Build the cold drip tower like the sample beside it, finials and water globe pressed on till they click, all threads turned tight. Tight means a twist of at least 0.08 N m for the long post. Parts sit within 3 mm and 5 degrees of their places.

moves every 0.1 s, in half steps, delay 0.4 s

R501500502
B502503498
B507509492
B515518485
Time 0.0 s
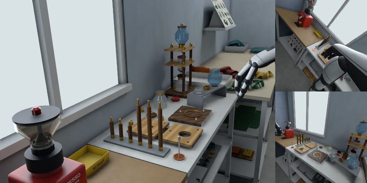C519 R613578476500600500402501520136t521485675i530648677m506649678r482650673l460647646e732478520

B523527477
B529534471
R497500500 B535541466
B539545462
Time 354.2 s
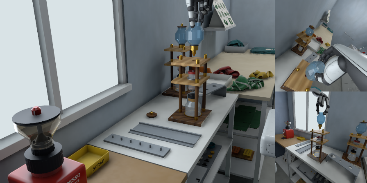C519 R570521579500600501552499585047t521531676i534599678m508600678r486561579l469559572e639478489

hold
hold
R504498499
hold
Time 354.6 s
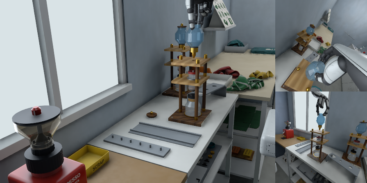C519 R569522579500600500552500585047t521531676i534599678m508600678r486561579l469559572e639478489

hold
hold
R504500502
R507504502
R506506501
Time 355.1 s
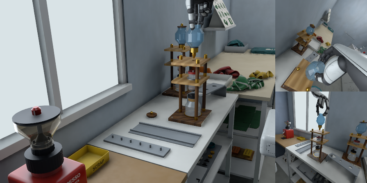C519 R570522579500600500552500585047t521531676i534599678m508600678r486561579l469559572e639478489

R502504499
R502506499
R502512499
R502520499
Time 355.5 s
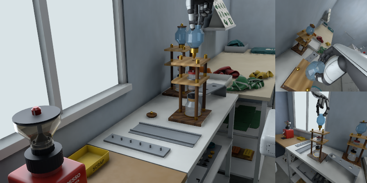C519 R570523579500600500552500585047t521531676i534599678m508600678r486561579l469559572e640478489

R500526497
R496530495
R496528495
R500516497
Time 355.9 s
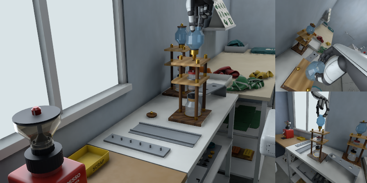C519 R570525579500600500552500585047t521531676i534599678m508600678r486561579l469559572e640478488

R502502499
hold
hold
R502502499t501517497i499492499m500492497
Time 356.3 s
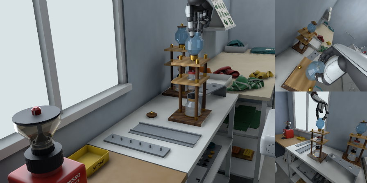C519 R569532579500600500552500585047t521531676i534599678m508600678r486561579l469559572e640478488

Rt500506499i500497499m500497499
R502500499t500499500i500501500m500501500
R502494499t500499500i500502500
R503474500t500499500i500502500m500502500
R498454501t500498500i500502500m500503500
R475446507t500495500i500505500m500507500r500499502l500499502
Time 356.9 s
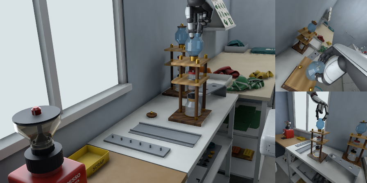C519 R569533579500600500552500585048t521531676i534599678m508600677r486561579l469559572e640478488

R444452514500498500500t500490500i500511500m500511500
R419476521t500487500i500515500m500515500r500497509l501497507
R406498524500498500500i500512500r500498506l501498505
R401508523500496500500r500496506l501497505
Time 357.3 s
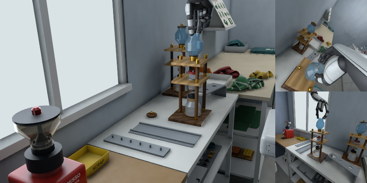C519 R569527579500600500552500585052t521528676i534602678m508602677r486561579l469559572e640478488

R399510522t501498500r500498505l501498504
R408518520500496503500
R415526519500496503500r500500503l501500503
R424542517501496502500r500501502
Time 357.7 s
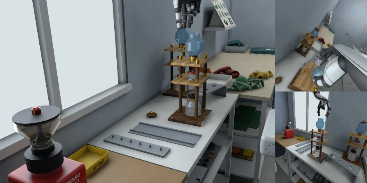C519 R553521583501600500551500586080t521516677i534617678m508618677r486558586l469556578e624484497

R430564515501496502500r500501502l500501502
R448582509500496503500r500501502
R467590504500496503500
R482596499503496503500
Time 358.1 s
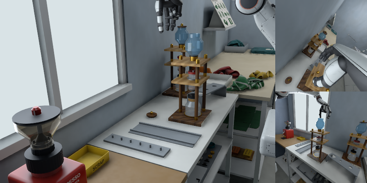C519 R534524587501600500549500587084t521514676i534619678m508619677r486556591l470554582e604498507

R489600499503496503500
R493604495
R495604497500498503500
R495600497501496502500
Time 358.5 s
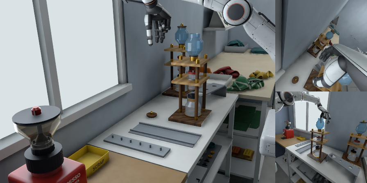C519 R520542589501600499547500588084t522513677i534619678m508619677r486557594l469555584e596505510

R496604495
R495602494500498503500
R496602495498498501500
R496604495500496500500
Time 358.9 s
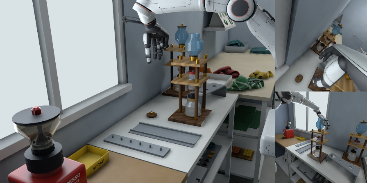C519 R518562589501600500545500589084t522514677i534619678m508619677r486557594l469555584e599502508

R495602497
R496600495501498502500
R496602495501496502500
R495602497
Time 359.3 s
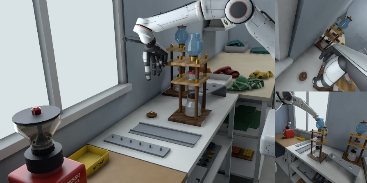C519 R516588588500600500543500590084t522514677i534619678m508619677r486557594l469555584e597504508

R495598497500498503500
R497580497
R500558497500498500500
R502532499
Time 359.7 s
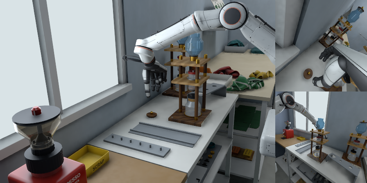C519 R515611587501600500540500591084t522514677i534619678m508619677r486557594l469555584e592510510

hold
hold
hold
R503508500t500502500i500498500m501499500
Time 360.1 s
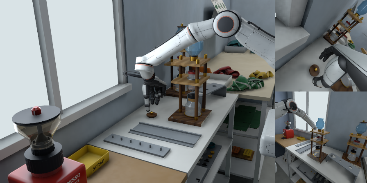C519 R514629587501600500539500592084t522514677i534619678m508619677r486557594l469555584e587517512

R502518499t500505500i500494500m501495500
R502524499t500505500
R500522500t500505500i500495500m500495500
R501520502t500504500i500495500m500495500
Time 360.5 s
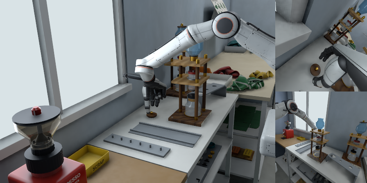C519 R514630587500600500539500592084t522514677i534619678m508619677r486557594l469555584e587517512

R503520500t500504500i500495500
R503518500t499504500i500495500m500496500
R502512499t499504500i500496500m500496500
R502504499t500504500i500496500m500496500
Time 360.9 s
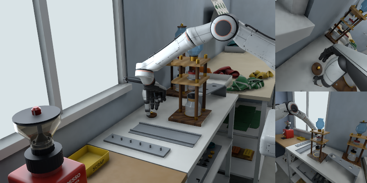C519 R514635587501600500539500592074t522518677i534613678m509614677r486557594l469555584e586520513

Rt500504500i500496500m500496500
Rt500504500i500496500m500496500
Rt500504500i500496500m500496500
Rt500504500i500496500m500496500
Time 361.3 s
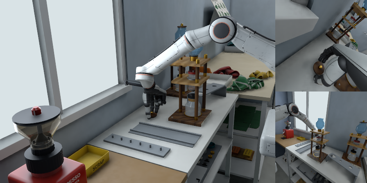C519 R514640587501600500539500592063t521523677i534607678m509609677r486557594l469555584e585522514

Rt500499500i500501500m500496500
Rt500501500i499500500m500501500
R503488500t501507499i499497500m500499500r500500499l501501499
R503472500t501514498i499494499m500496499r500500496l501501496
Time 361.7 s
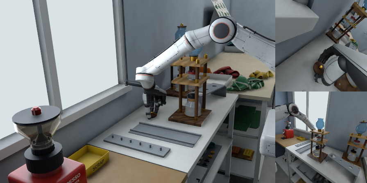C519 R514640587500600500539500592055t521527677i534603678m509604677r486557594l469555584e585522514

R503440500501502502500t501516497i499492498m499493498
R503412500t501513498i500493499m500493499r500500496l501501496
R504398499500502500500t500508499i500494500m500494499r500500496l501501496
R507392499t499492503i501503502m500502502r500500504l500499504
R508394501t499495502i501499501m500498501
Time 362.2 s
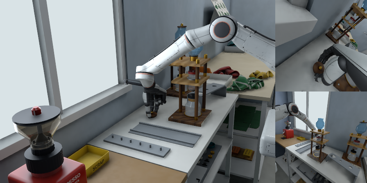C519 R514637587500600500539500592047t522532676i533600678m509601678r486557592l470556583e585521513

R507390502499502498500t499498502i500497501
R506390501t500504500i500495500m500496500l500500502
R506390501t500505500i500495500m500496501
R508394501t500505500i500494500m500496501
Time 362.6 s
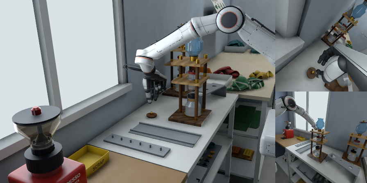C519 R515616587499600501540500591029t522543675i533593677m509594676r486557589l470556579e591511510

R508394501m500495500
R507390499500502500500t500504500i500494500m500494500
R507390499t500504500i500494500m500494500
R506392501t500504500i500494500m500495500
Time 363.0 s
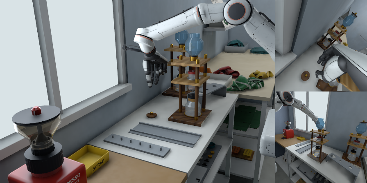C519 R515595587500600500541500591029t522541677i534591678m509592677r486557594l470555584e596504508

R508392501t500504500i500494500m500494500
R513394500499502498500t499504500i500494500m500494500
R520398496t499504500i500494500m500494500
R535400492t500505500m500494499
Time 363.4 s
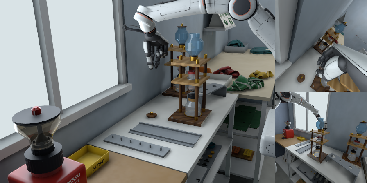C519 R517569587499600500542500591015t522547677i534583678m509585678r486557594l470555585e600500506

R552408489t500505500
R571420486t500505500
R587434484t500505500m500499500
R595450480t500504499i499497499m500498500r500500499l500500499
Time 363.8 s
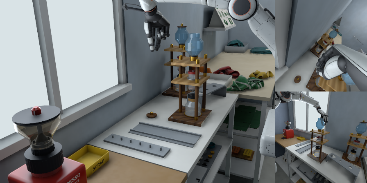C519 R519545587500600500543500590003t521552677i534575679m509578678r486557594l470555585e600501507

R601462478t501510496i499495497m500495498r500500496l501501497
R602470477t501511495i498494497m499494497l501501496
R603474478t501507498i499497499m500497499r500500496l502501496
R604482483t500501500i500499500m500499500r500500496l501501496
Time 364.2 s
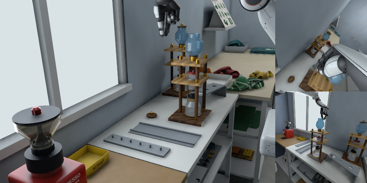C519 R533528584500600500543500590000t521557677i534573679m509574678r486557594l470555585e611491502

R598496488500502497500r500500496
R563518493r499501497l500501497
R524534498r499502498l500500499
R504528502
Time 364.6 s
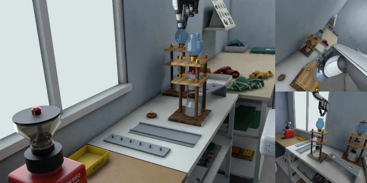C519 R555521580499600500543500590000t521559676i533572678m509572677r486557590l470556581e631480493

Rr500501500
R500500500500500500500
hold
R503498500
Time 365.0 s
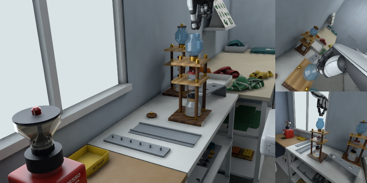C519 R570523578499600500543500590000t521558676i534572678m509572678r486558585l470557577e643477486

R500496503i499500499m500500499
R483484514500498500500t500491501i501510502m500511502r500500502l501500502
R460472527500496500500t500471502i503529503m501529502r500499506l500500504
R432474534t500458501i502537501m500543501r500499507l500500504
R411484536500498500500t500466499i499527499m500532499r500499506l500500504
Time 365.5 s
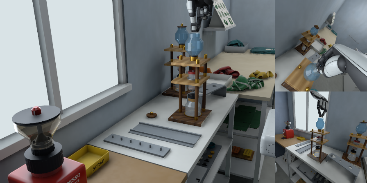C519 R569525578500600500543500590000t521558676i534572678m509572678r486559585l470557577e643477486

R403492532i498521497m499519498
R405494528i498511499l500499502
R416502524501498502500
R422512521t500499500
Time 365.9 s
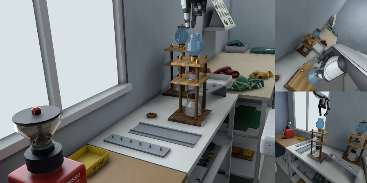C519 R561520583500600500542500591045t521533678i536598680m510600680r486558591l470557581e634480493

R425522519l501499501
R430546515
R439572511500498503500
R456588502
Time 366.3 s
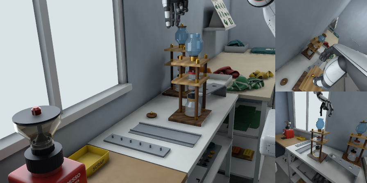C519 R540520590501600500541500591083t521514676i534619678m509619678r486557594l469556584e612491505

R473598496
R485602491
R491604489
R493606488
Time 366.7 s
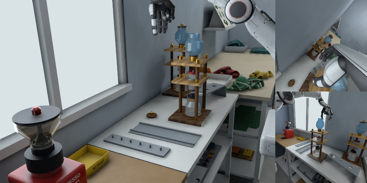C519 R525530593501600500540500592084t521514677i533619678m509619678r486557594l470555585e598504511

R493604488501498502500
R491606489
R492604491
R494606489
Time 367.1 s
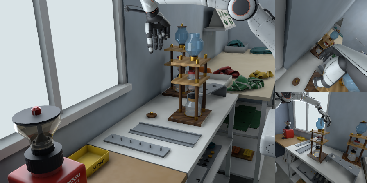C519 R520553592501600499540500592084t521514677i533619678m509619678r486557594l470555585e601501508

R494604489
R494604489
R494602489
R493604488
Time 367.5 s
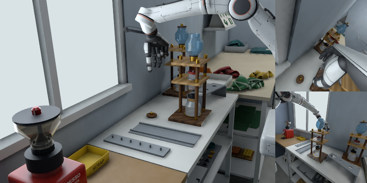C519 R518577590501600500539500592084t521514677i533619678m509619678r486557594l470555585e600501508

R492602491
R492604491
R495596491
R498576494
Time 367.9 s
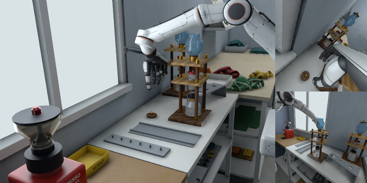C519 R516600587500600500539500592084t521514677i533619678m509619678r486557594l470555585e595506509

R502552499
R503522500
hold
hold
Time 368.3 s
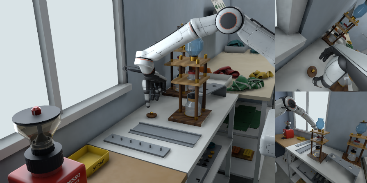C519 R514623585501600500539500592084t521514677i533619678m509619678r486557594l470555585e589514511

hold
Rt500501500
R500508500t500505500i500496500m500495500
R500518500
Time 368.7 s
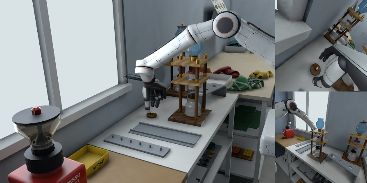C519 R514631585500600500539500592084t521514677i533619678m509619678r486557594l470555585e587517512

R500522500t500505500i500495500m500495500
R501522502t500504500i500495500m500495500
R503522500t500504500i500495500m500495500
R503520500t500504500i500495500m500495500
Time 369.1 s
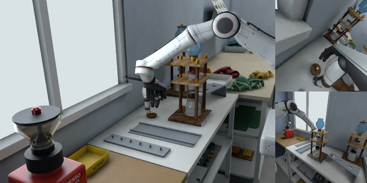C519 R514632585500600500539500592079t521516677i533617678m509617678r486557594l470555585e587517512

R502516499t500504500i500495500m500495500
R502512499t500504500i500494500m500495500
R503506500t500504500i500494500m500495500
Rt500504500i500494500m500495500
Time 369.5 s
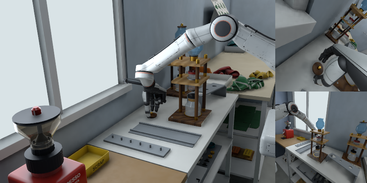C519 R514637585500600500539500592068t521521677i533611678m509610678r486557594l470555585e585520513

Rt500504500i500494500m500495500
Rt500499500i500494500m500495500
Rt500503500i500498500m500499500
Rt500510499i500496499m500498499r500500497l500501498
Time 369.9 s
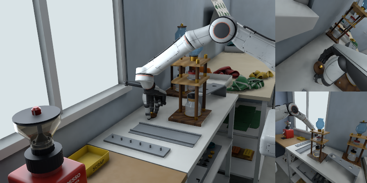C519 R514640585500600500539500592057t522526677i533604678m509604678r486557594l470555585e584522513

R502498499t501517497i499495498m500497498r500500496l501500496
R502488499t501517497i499493498m500495498r500500496l501501496
R502470499t501517497i499491498m500492498r500500496l501501496
R503438500i499490498r500500496l501501496
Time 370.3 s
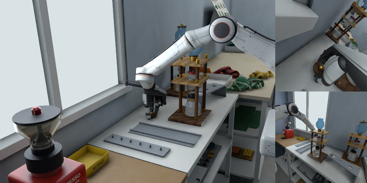C519 R514640586500600500539500592054t521525677i534600679m509601678r486557594l470555585e584522513

R504410502500502500500r500500496
R505394503r499501496l500501497
R505392503r499501496l500501497
R505388503500502500500
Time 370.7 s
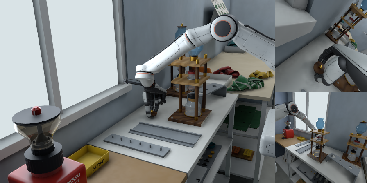C519 R514635585500600500539500592051t521529676i534601678m509602678r486557588l470557579e585520512

R507388502r500501496l500501497
R507388502499502498500
R507386502
R510388502t502515497r499502499l500501499
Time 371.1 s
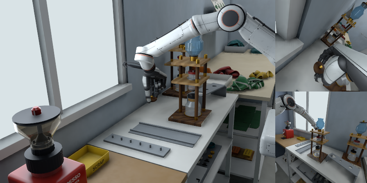C519 R514613586500600500540500591051t521528676i534601678m509601678r486557584l470558575e591511510

R514390502500502500500
R523392500
R530394499r500502499
R539398497
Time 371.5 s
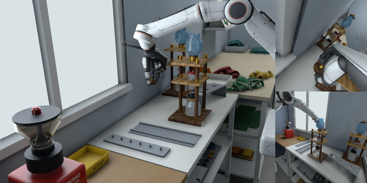C519 R515588586500600500541500591051t521528676i534601678m509601678r486558580l469559573e596504508

R546400496499502498500
R556404496
R562406497
R567412494
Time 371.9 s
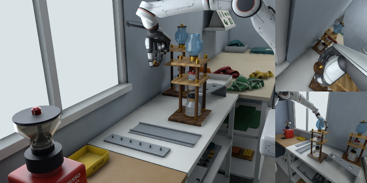C519 R521565587499600500542500591051t522528676i534601678m509601678r486560580l469560572e602498505

R573416492
R576418493
R576420493
R582426490
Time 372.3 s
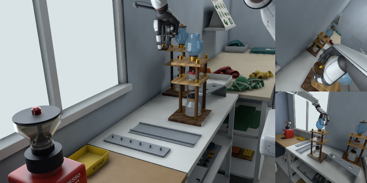C519 R533544586499600500543500590051t522528676i534601678m509601678r486561579l469560572e611491502

R588438485
R596462476
R594490470
R562520478
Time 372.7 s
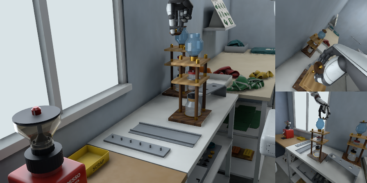C519 R549526584499600500543500590051t522528676i534601678m509601678r486561579l469560572e623484498

R528536490
R504530499
R500510500
hold
